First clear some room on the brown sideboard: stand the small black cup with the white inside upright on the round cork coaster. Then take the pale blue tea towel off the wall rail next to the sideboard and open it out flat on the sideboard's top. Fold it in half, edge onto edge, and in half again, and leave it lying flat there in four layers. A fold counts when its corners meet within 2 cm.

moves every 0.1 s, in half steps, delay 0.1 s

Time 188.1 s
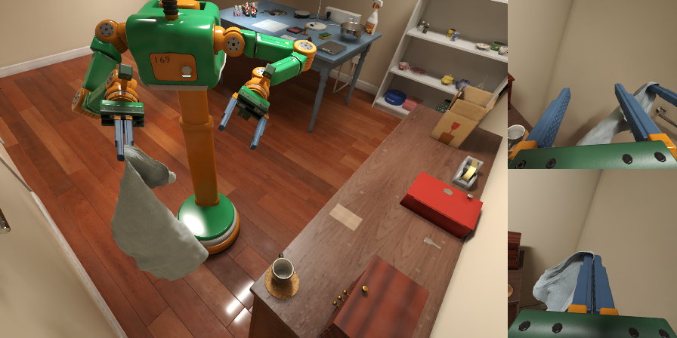C546 R447579335534508406410474465002e388602411 L496585357477505403413453518070e543580454

L438522493484512466500e483532458
L446524495484508466500e486522462
L452524499482506466500e486514464
L452520501482506468500e486510464
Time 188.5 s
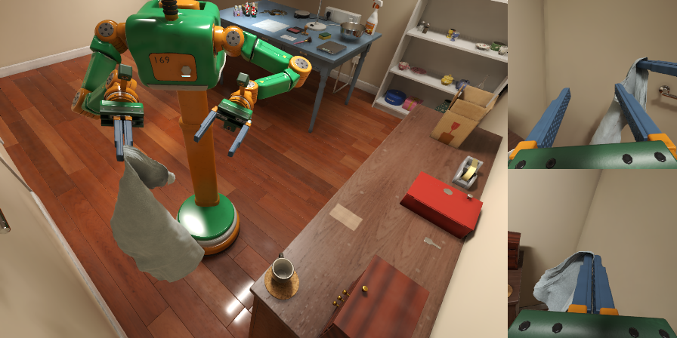C546 R447579335534508406410474465002e388602411 L483589355470500405407480530070e540588445

L450516505482508470500e486504464
L450512509480510470500e488500468
L452508513482510472500e488498472
L458504515482510476500e488496474
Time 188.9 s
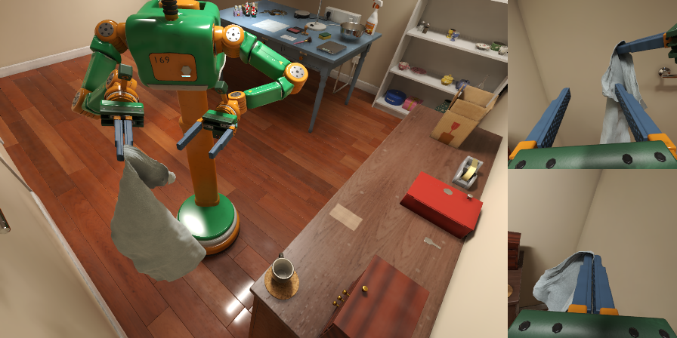C546 R447579335534508406410474465002e388602411 L472593355464493407407508536070e537589437

L462504514484510480500e490494478
L468502514486508482500e492494482
L476502512488506486500e494496486
L482502510492504490500e498496490
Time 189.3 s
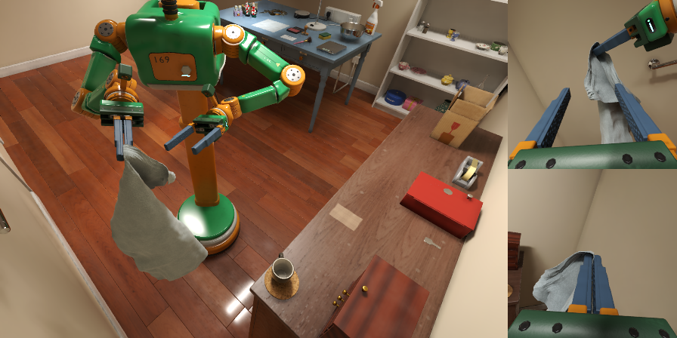C546 R447579335534508406410474465002e388602411 L464593357456488411412528539070e534588433

L488500508496504494500
hold
hold
hold
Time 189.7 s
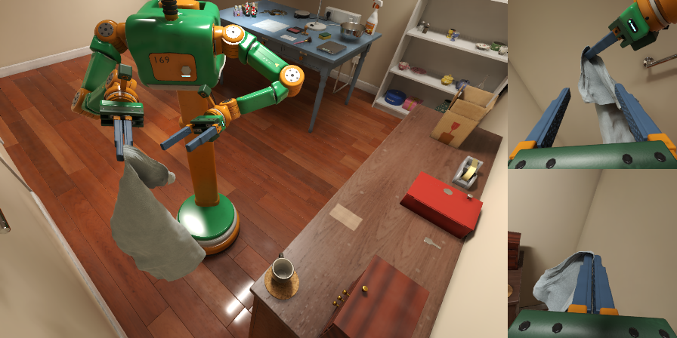C546 R447579335534508406410474465002e388602411 L461594359454486413415534540070e534588431

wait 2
R498500504500498502500
R498498504498498506500
R498498502494496510500
R498498502492494514500e482486496
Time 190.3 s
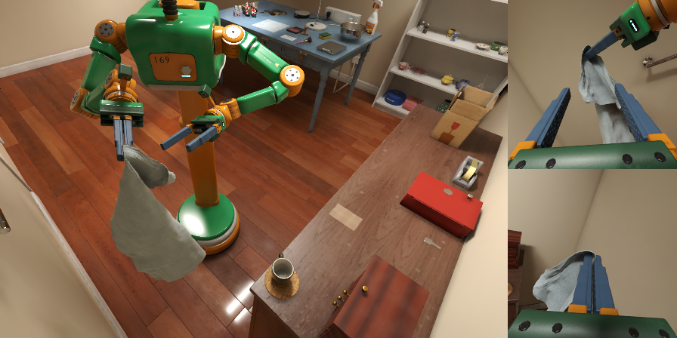C546 R447579335535508407411472464002e387601411 L461594359453486413415534540070e534588432

R498500502492492516500e474476492
R500498502492492518500e472472492
R498498502490492520500e474470492
R498500502490492522500e472468494
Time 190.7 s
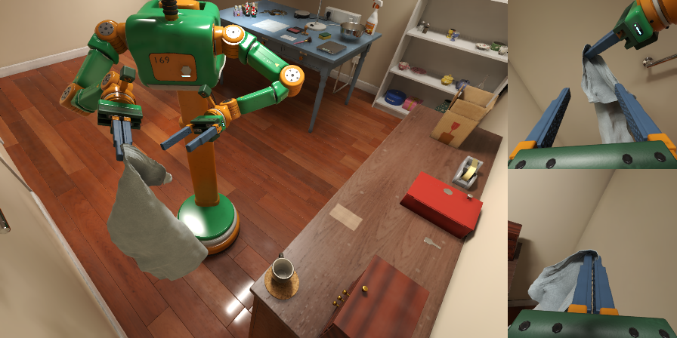C546 R447579335538507408417459462002e382597410 L461594359453486413415534540070e534588432

R500500504490490520500e476466494
R500498504492490520500
R500498502492492520500e480468496
R498498502490492520500e482464496
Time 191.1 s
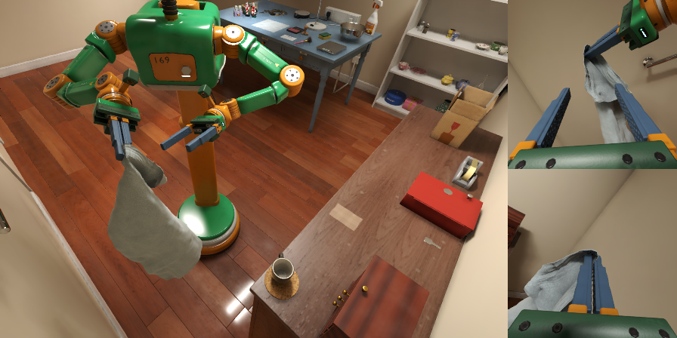C546 R447579335543507410427444461002e377591409 L461594359453486413415534540070e534588432

R498500502490492520500e482464498
R500500502490492520500
R500498504490492520500e490468498
R498498504492492520500
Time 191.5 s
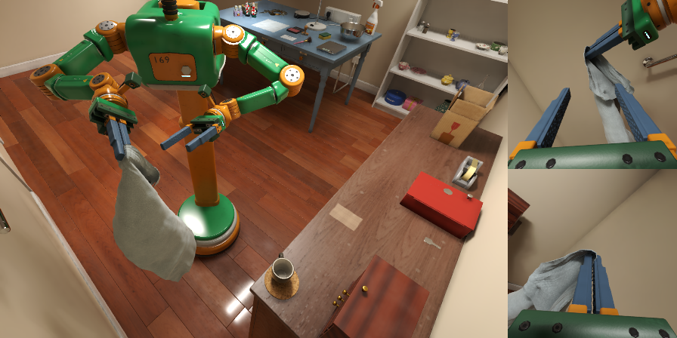C546 R447579335547507412439430462002e373584409 L461594359453486413415534540070e534588432

R498500502492492518500e492474500
R500500502492492516500
R500500504496496512500e496482500
R500500504498498506500
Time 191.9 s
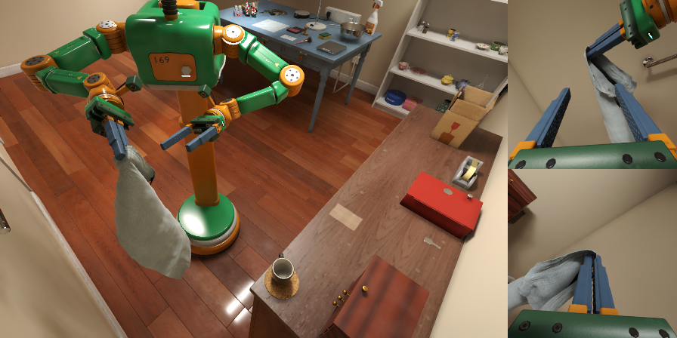C546 R447579335551508414452420463002e370578409 L461594359453486413415534540070e534588432

hold
Re502492498
hold
R498498502
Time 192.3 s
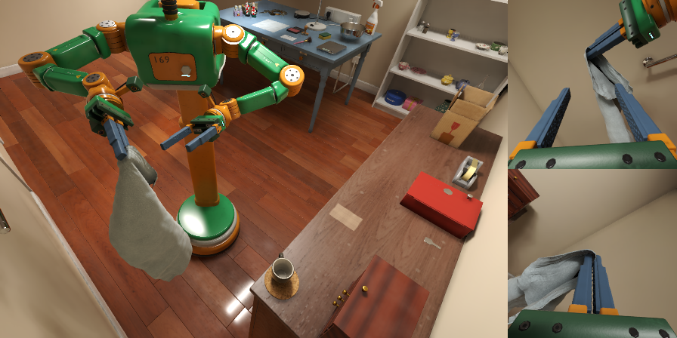C546 R447579335552509415454419464002e370576409 L461594359453486413415534540070e534588432

hold
R498500502498500502500
hold
R500500504500500500500
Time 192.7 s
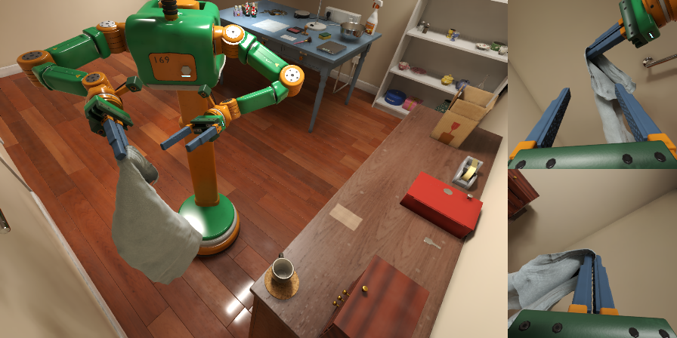C546 R447579335552509415455418464002e370575409 L461594359453486413415534540070e534588432

hold
hold
hold
hold
